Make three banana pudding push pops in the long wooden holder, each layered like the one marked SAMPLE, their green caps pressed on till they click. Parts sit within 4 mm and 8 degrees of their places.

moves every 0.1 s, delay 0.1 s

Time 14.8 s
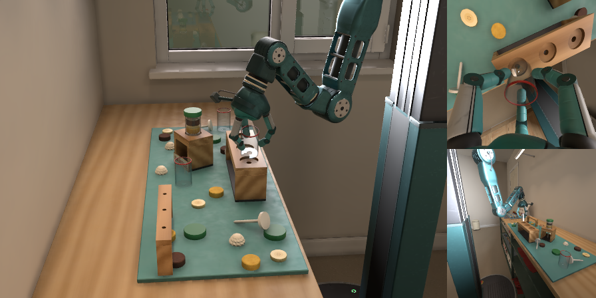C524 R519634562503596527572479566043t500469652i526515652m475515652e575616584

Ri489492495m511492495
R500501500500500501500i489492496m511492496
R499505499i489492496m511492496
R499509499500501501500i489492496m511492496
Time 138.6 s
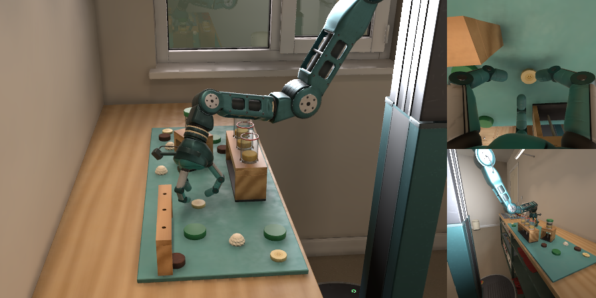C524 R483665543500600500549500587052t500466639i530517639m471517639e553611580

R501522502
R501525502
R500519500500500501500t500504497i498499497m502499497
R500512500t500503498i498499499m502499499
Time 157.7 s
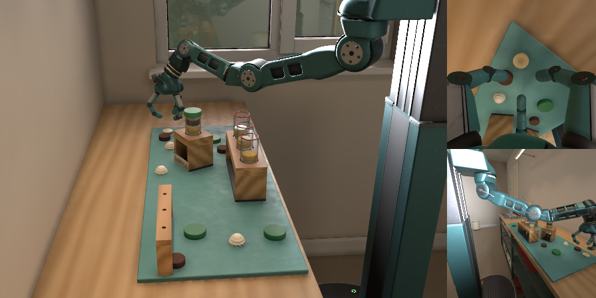C524 R456661673500600500599500515052t500466639i530517639m470517639e527614639

R500515499e500519500
R500509500e500512500
hold
hold
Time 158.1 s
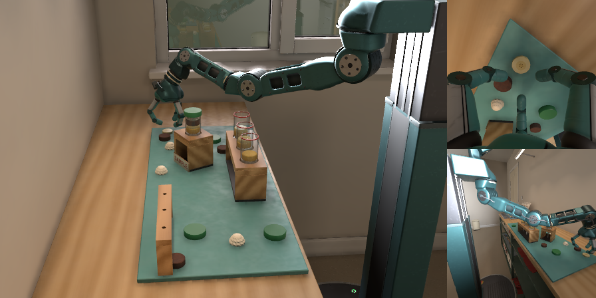C524 R456665673500600500599500515052t500466639i530517639m470517639e527620639

hold
hold
R500503499
R500512499
R499521498
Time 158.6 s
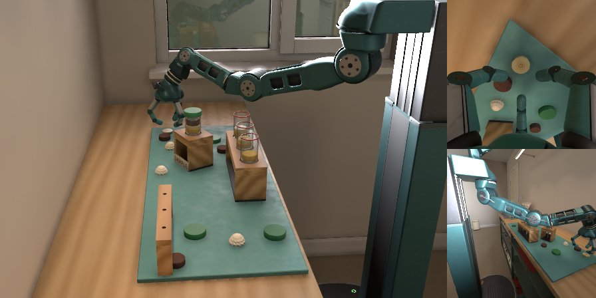C524 R456666673500600500599500514052t500466639i530517639m470517639e527620639

R499524498
R499520499t500503498i497498498m503498498
R500514500500501500500t500502499i497498499m503498499
R500508500t500504498i494497498m505497498
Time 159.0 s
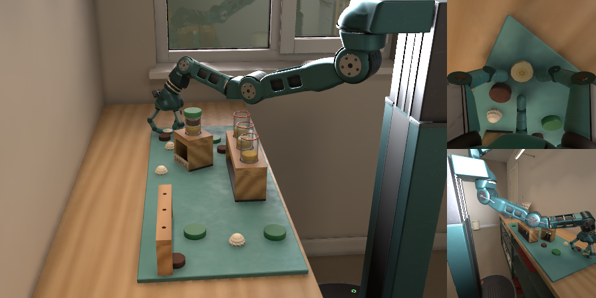C524 R455675673500600500599500514049t500467638i529517638m472516638e527622638

Rt500501500i501500500m499500500
Ri497499498m502499498
Rt500504498i495497497m505497497
hold
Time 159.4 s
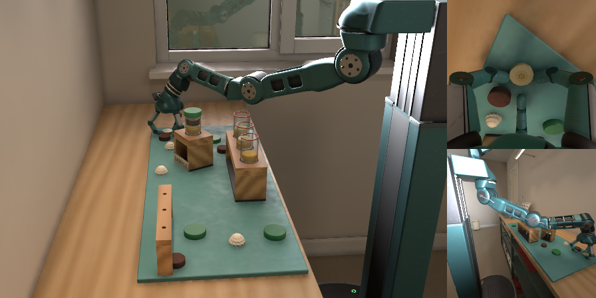C524 R455676673500600500599500514044t500469637i526515636m474515636e527622638

hold
Rt500505498i495497498m504498499
hold
Ri495497498
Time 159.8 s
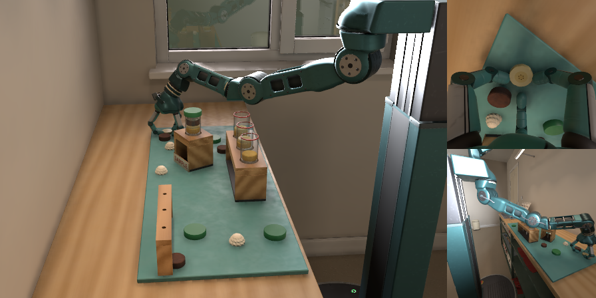C524 R455676673500600500599500514037t500470636i524514636m480512634e527622638

hold
Rt500502500i497498500m498501502
R500499500i498499500
R500496500m497502501e500494500
R500490500t500501500i499500500e500488500
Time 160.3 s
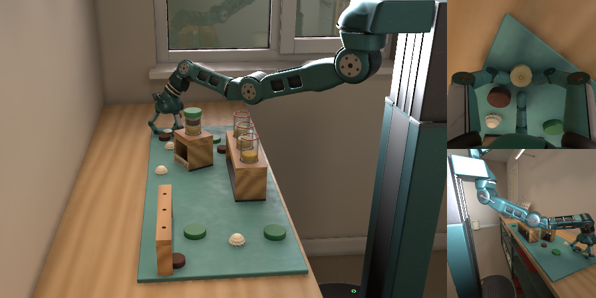C524 R455676673500600500599500514036t500471636i523513636m479512635e527621638

R500484500e500483500
R500479500m499501501e500480500
R500474500e500478500
R500471500e500477500
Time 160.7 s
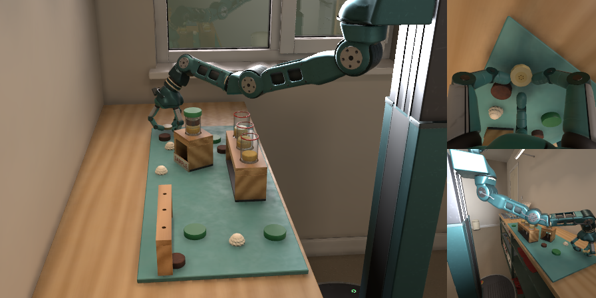C524 R455668673500600500599500514038t500471636i523514636m478513636e527613638

R500475500i500500499e500477500
R500478500e500478500
R500479500e500478500
R500478500e500478500
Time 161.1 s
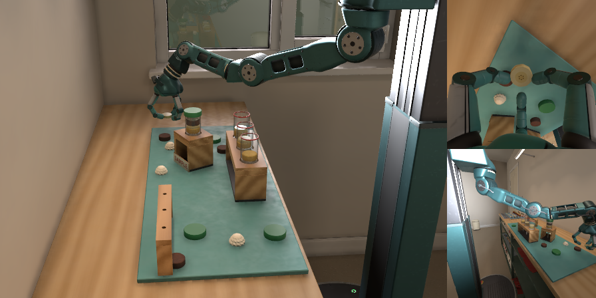C524 R455658673500600500599500514038t500472636i524514636m477513636e527604638

R500478500e500478500
R500479499i499500500m499500500e500479500
R500478499e500478500
R500478500e500477500
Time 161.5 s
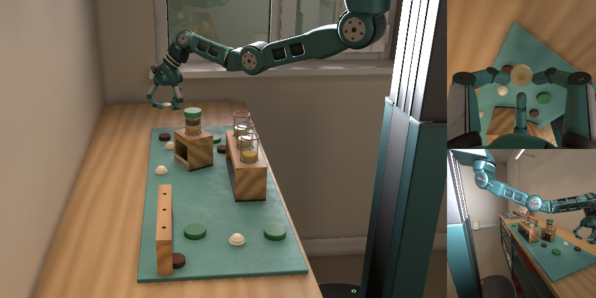C524 R455649673500600500599500514039t500472636i524514636m477513636e527595638

R500477500t500499500e500477500
R500477500e500477500
R500478500e500477500
R500478500t500501500i499499500m501500500e500477500
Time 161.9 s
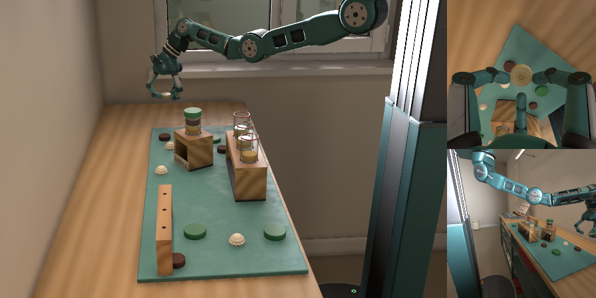C524 R455639673500600500599500514040t500471637i524514636m477514636e527585638

R500477500t500502499e500478500
R500478500i498499499m501499499e500479500
R500480500e500480500
R500480500t500502500i498499499e500480500
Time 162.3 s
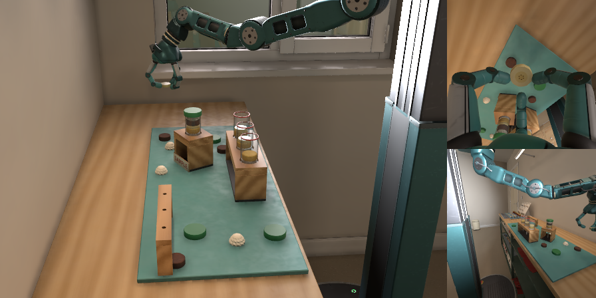C524 R455630673500600500599500514038t500471636i524514636m477513636e527576638

R500482500e500480500
R501487500e500481500
R501493499m500500501
Rt500501500
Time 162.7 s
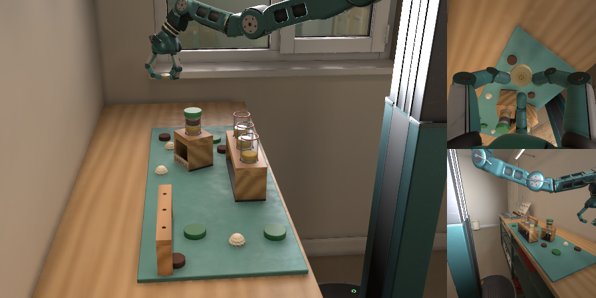C524 R455624673500600500599500514038t500472637i524514636m478513635e527569638

hold
hold
Ri499500500
hold
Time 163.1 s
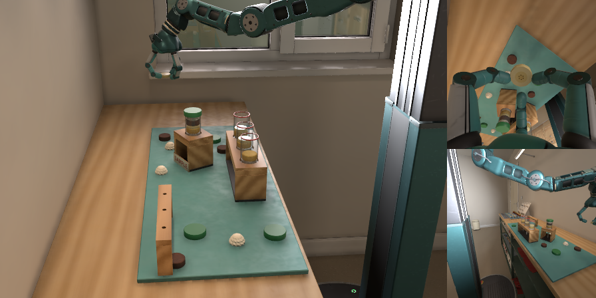C524 R455624673500600500599500514038t500471637i524514636m477513636e527569638

R498498493500498500500
R495494480500496500500m499500500
R492495461500494500500
R492498442500492500500
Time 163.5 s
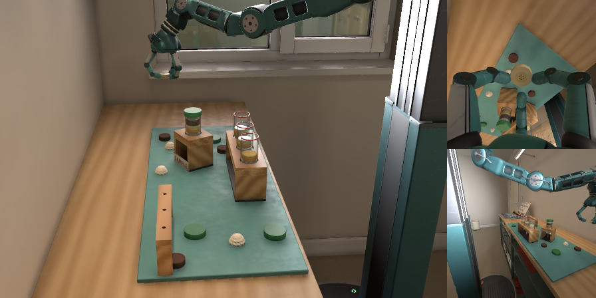C524 R454622668500600500599500517038t500472637i524514636m477513636e527573634

R496502430500491499500
R501504427500490499500
R507506428500490499500
R513506430500490500500
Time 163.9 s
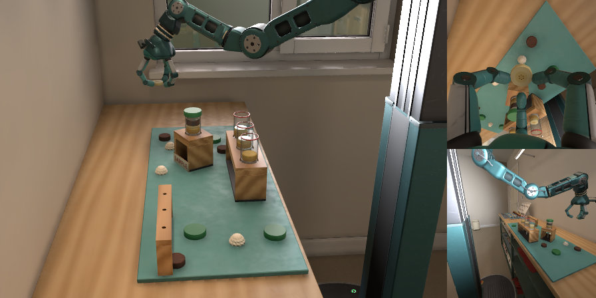C524 R453623639500600500595500530039t500472637i524514636m477513636e528587618

R520506432500491500500
R525505433499491499500
R531505434499491499500
R536504438500491499500
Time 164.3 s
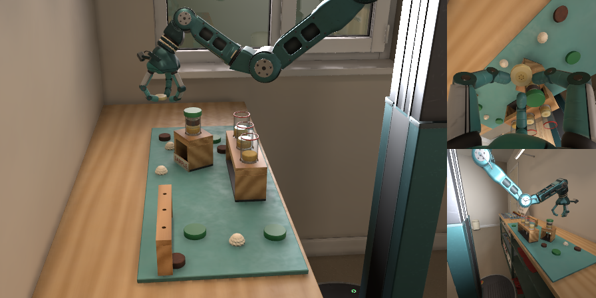C524 R461625611500600501590500543039t500472637i524514636m477513636e536599604

R542504441500491499500
R546502445499491499500
R551502450499492499500
R555501454500492499500
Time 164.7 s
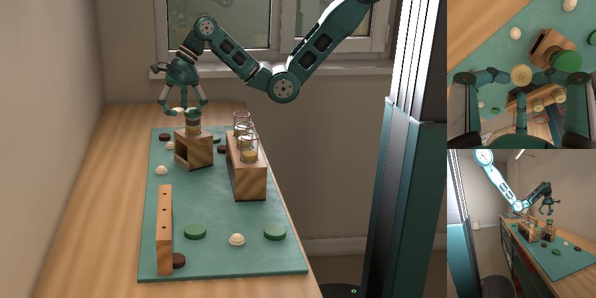C524 R479627586500600501584500554039t500472637i524514636m477513636e548610593

R559500459500492499500
R562499464499492499500
R562499471499493499500
R559498478499493499500
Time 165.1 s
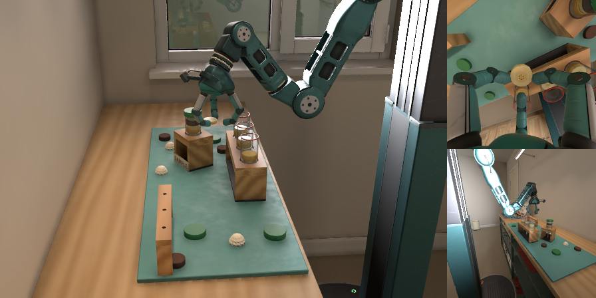C524 R503627570500600501577500563039t500472637i524514636m477513636e564617588

R549499486499494499500
R535502491499496499500
R520504495
R508502498
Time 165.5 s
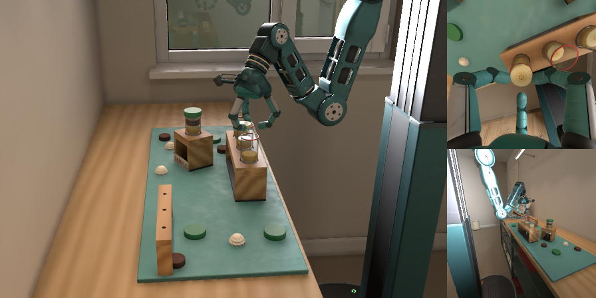C524 R522627564499600500573500569039t500472637i524514636m477513636e576620588

hold
hold
hold
R499506500
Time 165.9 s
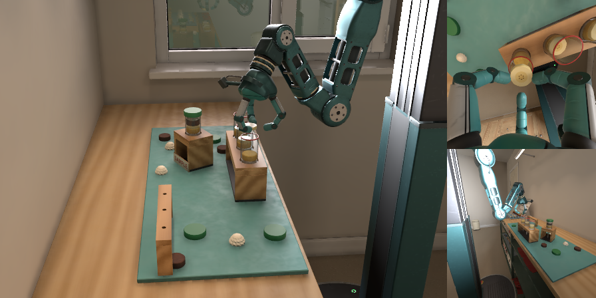C524 R523627563500600500573500568039t500472637i524514636m477513636e576620588

R498511499
R498512499
R499510500i499500500
R500506500t500500499
